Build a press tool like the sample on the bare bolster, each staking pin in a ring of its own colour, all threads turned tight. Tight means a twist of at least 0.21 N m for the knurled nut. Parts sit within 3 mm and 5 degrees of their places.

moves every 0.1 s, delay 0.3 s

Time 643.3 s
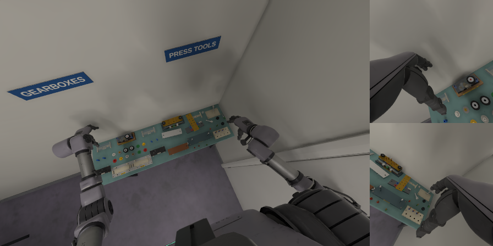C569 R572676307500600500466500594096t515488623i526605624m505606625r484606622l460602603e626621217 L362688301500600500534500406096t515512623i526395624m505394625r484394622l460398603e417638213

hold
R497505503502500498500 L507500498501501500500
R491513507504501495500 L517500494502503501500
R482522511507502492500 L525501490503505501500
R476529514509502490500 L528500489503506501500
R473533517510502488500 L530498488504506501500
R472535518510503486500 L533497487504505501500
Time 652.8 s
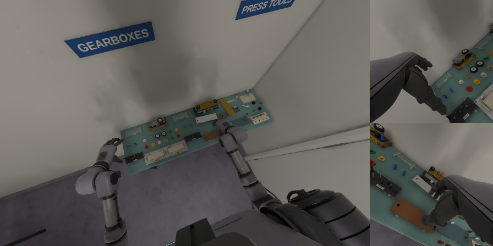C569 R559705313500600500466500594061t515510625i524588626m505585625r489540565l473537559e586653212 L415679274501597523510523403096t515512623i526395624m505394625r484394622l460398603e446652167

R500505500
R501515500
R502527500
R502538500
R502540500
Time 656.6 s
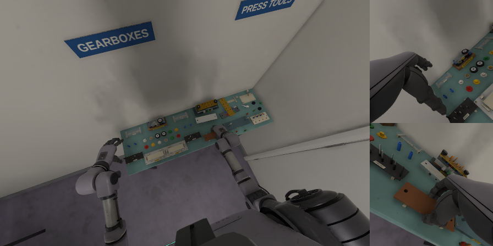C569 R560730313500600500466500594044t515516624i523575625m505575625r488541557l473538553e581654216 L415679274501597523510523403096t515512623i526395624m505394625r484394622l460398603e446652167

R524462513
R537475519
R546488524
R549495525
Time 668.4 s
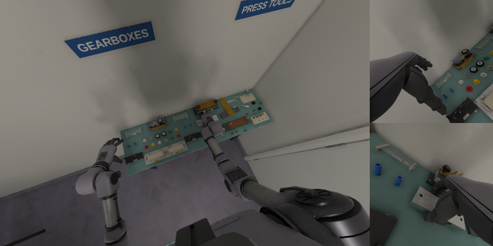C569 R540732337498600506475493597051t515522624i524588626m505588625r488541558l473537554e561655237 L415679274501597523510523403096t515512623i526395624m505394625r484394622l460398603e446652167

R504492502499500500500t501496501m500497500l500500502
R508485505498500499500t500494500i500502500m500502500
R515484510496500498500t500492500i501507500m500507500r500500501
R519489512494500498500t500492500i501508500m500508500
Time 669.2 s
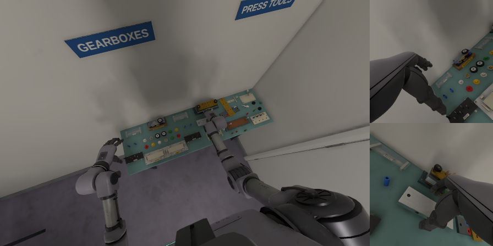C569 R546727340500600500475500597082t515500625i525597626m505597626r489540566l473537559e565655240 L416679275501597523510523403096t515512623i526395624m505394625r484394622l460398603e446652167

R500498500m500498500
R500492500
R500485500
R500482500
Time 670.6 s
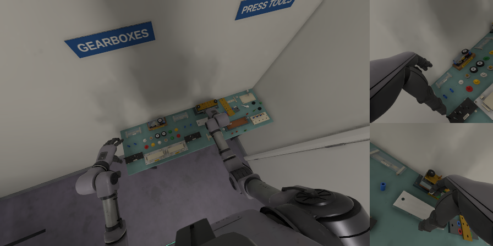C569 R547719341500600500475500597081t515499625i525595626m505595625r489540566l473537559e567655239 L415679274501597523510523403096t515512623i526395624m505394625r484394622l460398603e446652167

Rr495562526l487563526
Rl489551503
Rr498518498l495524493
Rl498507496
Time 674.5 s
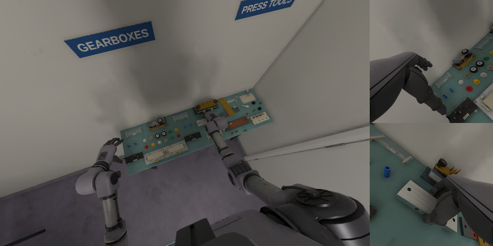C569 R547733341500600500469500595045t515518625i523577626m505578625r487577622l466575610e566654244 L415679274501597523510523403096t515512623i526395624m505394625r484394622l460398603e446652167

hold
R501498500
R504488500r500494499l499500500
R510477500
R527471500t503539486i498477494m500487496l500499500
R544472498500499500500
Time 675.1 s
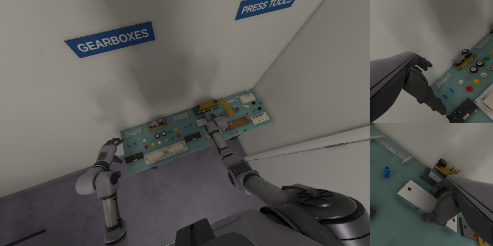C569 R547733341500600500469500595044t515518625i523577625m505577626r487577622l467571609e566654244 L415679274501597523510523403096t515512623i526395624m505394625r484394622l460398603e446652167

R555473496
R556475496
R555476496500499500500
R555476496
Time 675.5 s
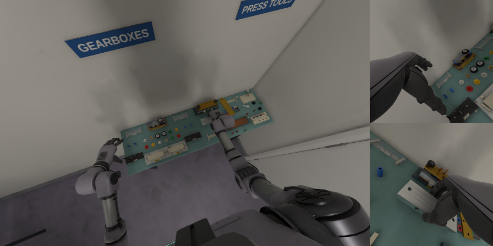C569 R557723340500600501468499595044t515518625i523577625m505577626r487577622l467571609e576654240 L415679274501597523510523403096t515512623i526395624m505394625r484394622l460398603e446652167

R555475496500499500500
R555476496500499500500
R553481496500499500500
R547489497499499500500
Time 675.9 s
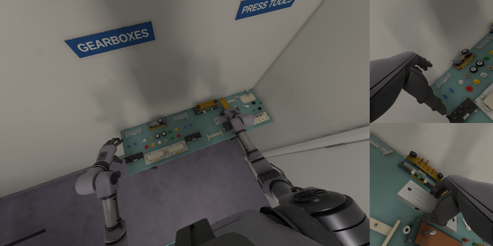C569 R579714338500600501467499594044t515518624i523577625m505577625r487577622l467571609e599649236 L415679274502597523510523403096t515512623i526395624m505394625r484394622l460398603e446652167

R531504498
R514515499
R503514499
hold
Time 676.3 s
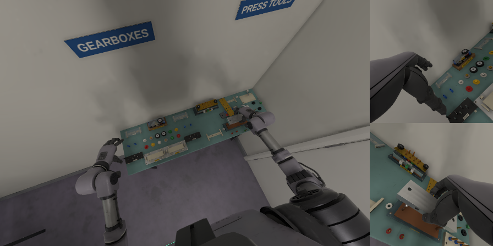C569 R600706336500600500465500594044t515518624i523577625m505577625r487577622l467571609e621636236 L416679274502597523510523403096t515512623i526395624m505394625r484394622l460398603e446652167

R501499501
hold
R499500500
R499502500501500498500
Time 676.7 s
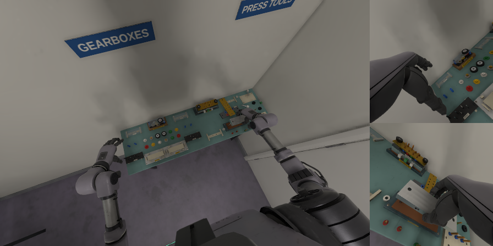C569 R604711336499600500465500594044t515518624i523577625m505577625r487577622l467571609e620636237 L415679274501597523510523403096t515512623i526395624m505394625r484394622l460398603e447652167

R499505500502499497500
R498507500
R499507501
R500504501
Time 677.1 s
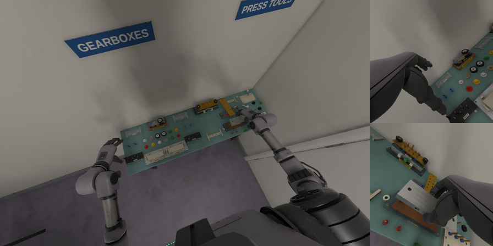C569 R604712336500600500465500594044t515518624i523577625m505577625r487577622l467571609e619637237 L415679274501597523510523403096t515512623i526395624m505394625r484394622l460398603e446652167

hold
hold
Rt505539487i498478495l499500500
hold
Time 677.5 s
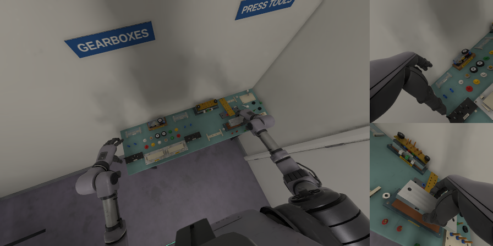C569 R603715336502600501465499594044t514518624i523577625m505577625r487577622l467571609e617639237 L415679274501597523510523403096t515512623i526395624m505394625r484394622l460398603e447652167

hold
R501498501
hold
R501498502
Rt504538487l499500500
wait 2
R500501501
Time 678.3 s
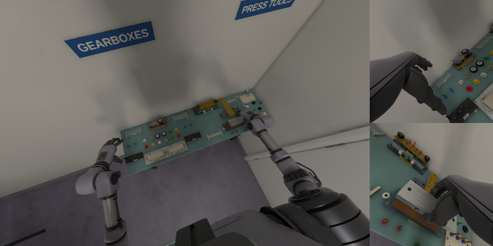C569 R604715336502600501464499593044t515518625i523576625m505577625r487577622l467571609e617639237 L415679274501597523510523403096t515512623i526395624m505394625r484394622l460398603e446652167

R500504500
R500505500501501500500
R500505501
R500503501
Ri499480495m500489497
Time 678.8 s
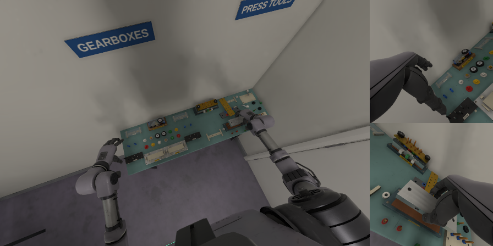C569 R604716336502600501465499594044t515518625i523576625m505577625r487577622l467571609e616639237 L415679274501597523510523403096t515512623i526395624m505394625r484394622l460398603e446652167

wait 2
R500500500t505540486m500488497
R500498500
R500500500
R499502500500500499500
R499502500
hold
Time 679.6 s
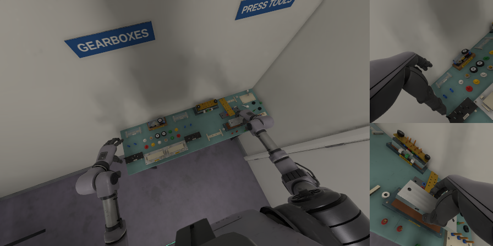C569 R604716336502600502465499594044t515517624i523576625m505576625r487576622l467571609e616640237 L415679274501597523510523403096t515512623i526395624m505394625r484394622l460398603e446652167

hold
R500500500
R500498500
R499500500
R499502500501500499500
R499502500
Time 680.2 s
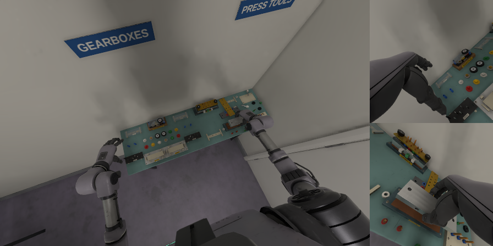C569 R604716336503600502465499594044t515517624i523576625m505576625r487576622l467571609e615640237 L415679274501597523510523403096t515512623i526395624m505394625r484394622l460398603e446652167

hold
hold
R499500500501501498500
R499500500502501496500
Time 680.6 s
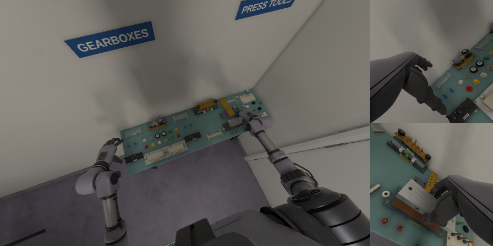C569 R603717336504600503465499594044t515518624i523576625m505576625r487576622l467571609e615640236 L415679274501597523510523403096t515512623i526395624m505394625r484394622l460398603e446652167

R499500500501500496500
hold
hold
hold
R499500500502500497500
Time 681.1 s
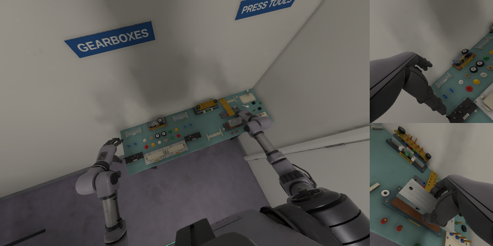C569 R603717336507600504465499594044t515518624i523576625m505577626r487577622l467571609e614641235 L415679274501597523510523403096t515512623i526395624m505394625r484394622l460398603e446652167

R499500499503500495500
hold
hold
hold
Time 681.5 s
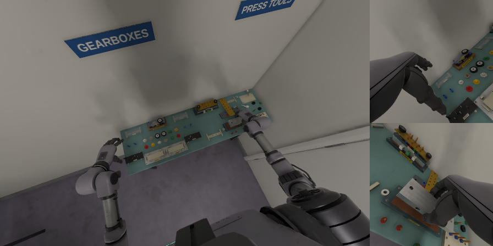C569 R603717336509599505465499594044t515518624i523576625m505577626r487577622l467571609e613641235 L415679274501597523510523403096t515512623i526395624m505394625r484394622l460398603e446652167

R500499500
R500498500
R499499500501500497500
R499501500502500495500
hold
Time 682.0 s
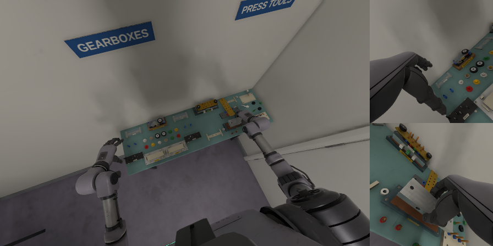C569 R603717335511599506465498594044t515518624i523576625m505577626r487577622l467571609e613642234 L415679274501597523510523403096t515512623i526395624m505394625r484394622l460398603e446652167

hold
hold
R500499500
R500497500501500499500
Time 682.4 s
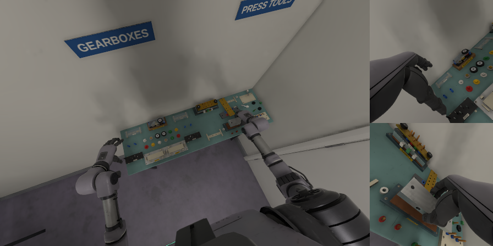C569 R603717335515599507465498594044t515518624i523576625m505577626r487577622l467571609e611643233 L415679274501597523510523403096t515512623i526395624m505394625r484394622l460398603e446652167

R500499500502500497500
R500502500502500496500
hold
R500501500501500498500
hold
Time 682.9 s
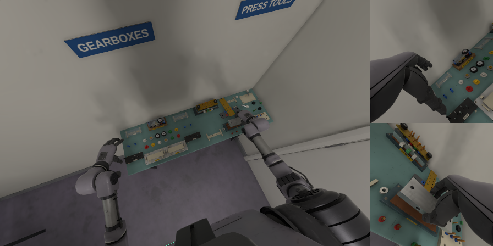C569 R603717335516598508464498593044t515518624i523577625m505577626r487577622l467571609e611643233 L415679274501597523510523403096t515512623i526395624m505394625r484394622l460398603e446652167

hold
R500499501500500498500
R500497501501500497500
R499497501501500497500
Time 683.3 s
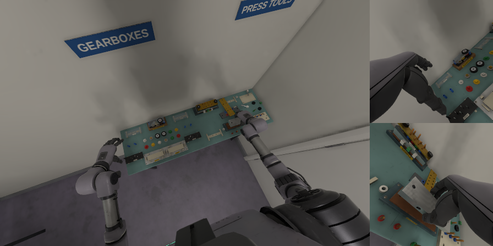C569 R603717335519598510464498593044t515518624i523577625m505577626r487577622l467571609e610644232 L415679274501597523510523403096t515512623i526395624m505394625r484394622l460398603e446652167

R499498501501500497500
R499500502501501498500
hold
R500499501501501499500
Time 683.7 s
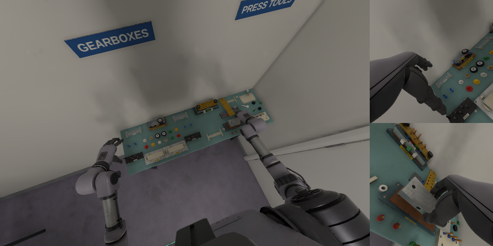C569 R603717335521597510464498593044t515518624i523577625m505577626r487577622l467571609e610644232 L415679274501597523510523403096t515512623i526395624m505394625r484394622l460398603e446652167

hold
hold
hold
hold
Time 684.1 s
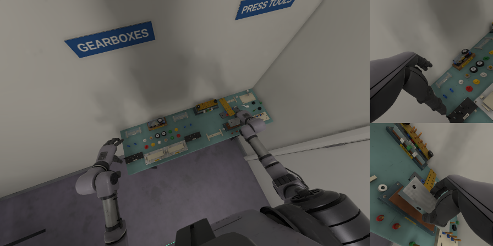C569 R603717336523597511465498594044t515518624i523576625m505577626r487577622l467571609e609645232 L415679274501597523510523403096t515512623i526395624m505394625r484394622l460398603e446652167

hold
R500500501500499499500
R500500500
Rt504539487m500487495r500494499
R500499500501499500500
hold
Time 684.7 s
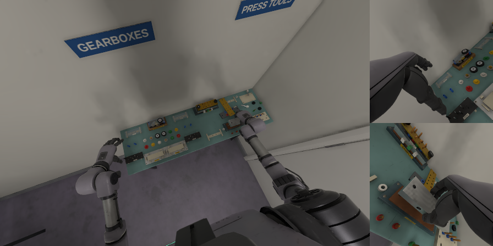C569 R603717336523597511464498593044t515518624i523576625m505577626r487577622l467571609e609645232 L415679274501597523510523403096t515512623i526395624m505394625r484394622l460398603e446652167

R501499500
Rt504540486i499478495r500494499
hold
R500500500500501499500
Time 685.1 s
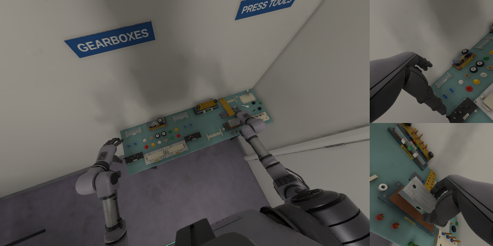C569 R603717336523597512463497593044t515518624i523576625m505576625r487576622l467571609e609645232 L415679274501597523510523403096t515512623i526395624m505394625r484394622l460398603e446652167

R500500501
R500500501500501500500
R500499501
hold
hold
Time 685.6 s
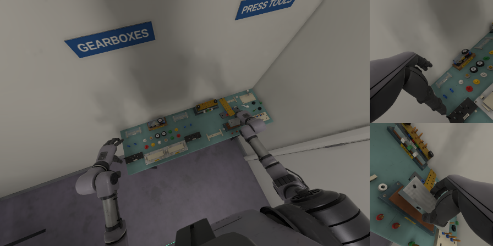C569 R603717335523597511464498593044t515518624i523576625m505576625r487576622l467571609e609645232 L415679274501597523510523403096t515512623i526395624m505394625r484394622l460398603e446652167

R500498501
R501497501500500500500
hold
R501498500
R500498500500499499500
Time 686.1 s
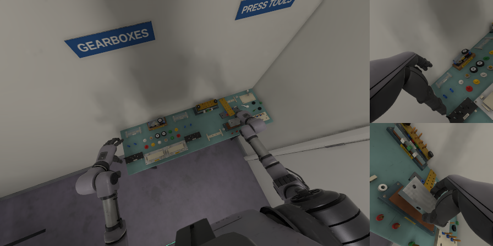C569 R603717336523597511464498593044t515518624i523576625m505576625r487576622l467571609e609645232 L415679274501597523510523403096t515512623i526395624m505394625r484394622l460398603e446652167

hold
R501499500
hold
Rt502540486i499478495m500486496r500495499
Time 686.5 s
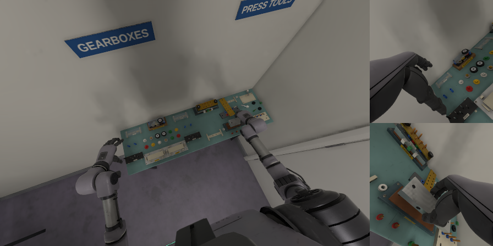C569 R604716335523597511463498593044t516518624i523576625m505576625r487576622l467571609e610644232 L415679274501597523510523403096t515512623i526395624m505394625r484394622l460398603e446652167

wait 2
R500499501
R500498501501500499500
R500498501
R500499501
hold
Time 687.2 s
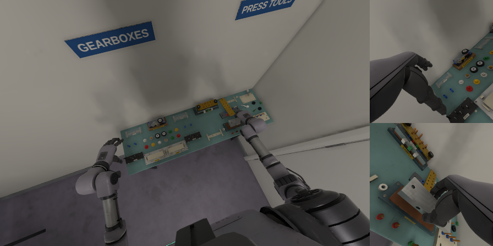C569 R604716335523597511463498593044t515518624i523577625m505576625r487576621l467571609e609644232 L415679274501597523510523403096t515512623i526395624m505394625r484394622l460398603e447652167

hold
R501499501
hold
R501500501
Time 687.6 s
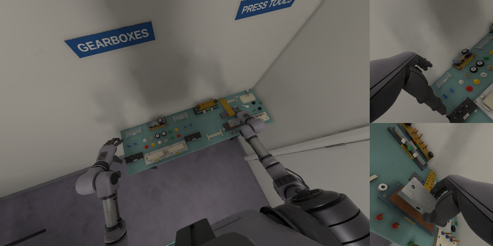C569 R603717336523597512463498593044t515518624i523576625m505576625r487576621l467571609e609645231 L415679274501597523510523403096t515512623i526395624m505394625r484394622l460398603e446652167

R501500502500499500500
hold
R500499501500500500500
R500500501
hold
R501500500500500501500t502539487i499479496m500487496r500495499
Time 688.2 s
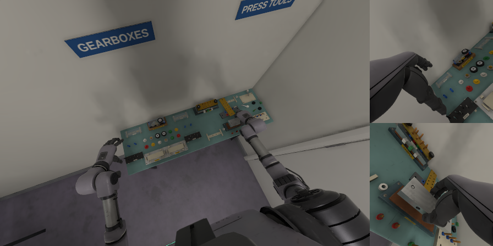C569 R603717336523597512462498593044t515518624i523576625m505576625r487576621l467571609e609645232 L415679274501597523510523403096t515512623i526395624m505394625r484394622l460398603e446652167

hold
hold
R501500501
Rt502537488i499479495r500496500
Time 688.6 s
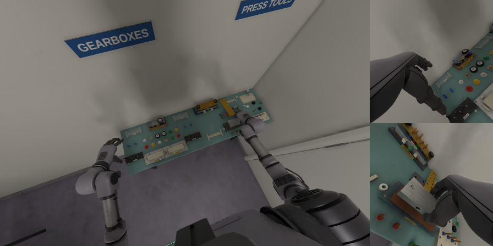C569 R603717335522597512463498593044t515518624i523577626m505576625r487576621l467571609e609645232 L415679274501597523510523403096t515512623i526395624m505394625r484394622l460398603e447652167

R501500501
Ri499480496r500496500
Rt502536489i499480496r500495499
Ri499480496r500495499
Ri499480496m500488496r500495499
hold
R501499501500500501500
R501499501500501502500
hold
R501499500i499481496r499496500
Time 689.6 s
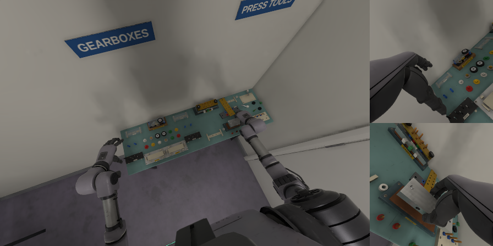C569 R603717336522597511463498593044t515517624i523576626m505576625r487576621l467571609e609645232 L415679274501597523510523403096t515512623i526395624m505394625r484394622l460398603e447652167

R501499500500501500500
hold
R501499500500501500500
hold
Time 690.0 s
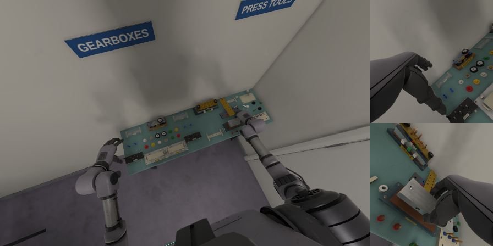C569 R603717336521597511464497593044t515517624i523576626m505576625r487577621l467571609e609644232 L415679274501597523510523403096t515512623i526395624m505394625r484394622l460398603e447652167

hold
R501499500
hold
R501499500500501500500
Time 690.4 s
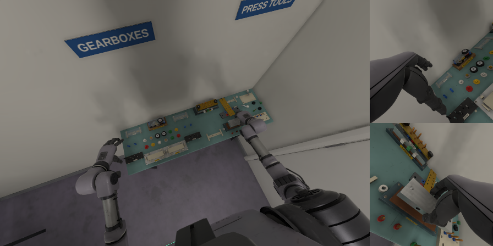C569 R603717335520597511465497594044t514517624i523576626m505576625r487577622l467571609e609645232 L415679274501597523510523403096t515512623i526395624m505394625r484394622l460398603e446652167

hold
hold
R501504501500500501500
R501509502499500503500
R501515502
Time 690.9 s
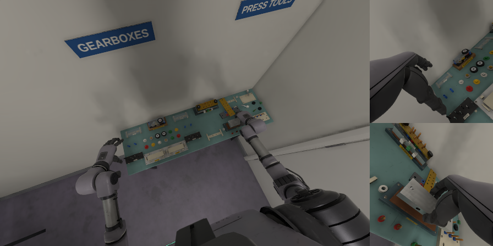C569 R603718335520597511465497594044t514517624i523576626m505577625r487577622l467571609e609645232 L415679274501597523510523403096t515512623i526395624m505394625r484394622l460398603e447652167

R501516501
R501517500
R501513501500501501500
R501507501
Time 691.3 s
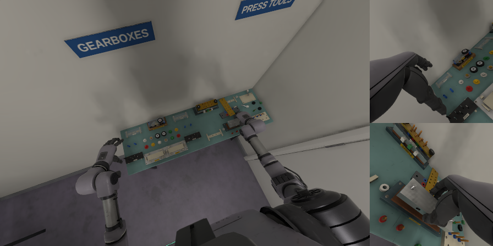C569 R603722336517598510465497594044t514517624i523576626m505577625r487577622l467571609e608645233 L415679274501597523510523403096t515512623i526395624m505394625r484394622l460398603e446652167

R500501501500500500500
R500499501t504536489i499481495r499495499
hold
R501500501t503528493i500486497m500491497r499496499
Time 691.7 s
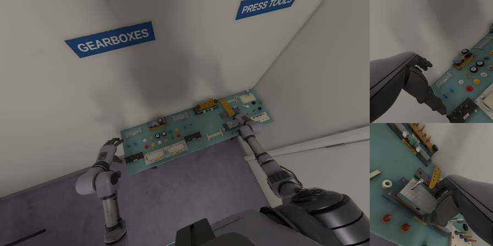C569 R603727335516598509466497594044t514517624i523576626m505577625r487577622l467571609e604647235 L415679274501597523510523403096t515512623i526395624m505394625r484394622l460398603e447652167

Rt501510499i500495500m500497500r500499500
Rt499500500i500501500m500501500r500501500
Rt500499500i500501500l500501500
Ri500501500m500501500r500501500l500502500
R500500500i500501500m500501500r500501500
Rt500498500i500503500m500503500r500503500l499503500
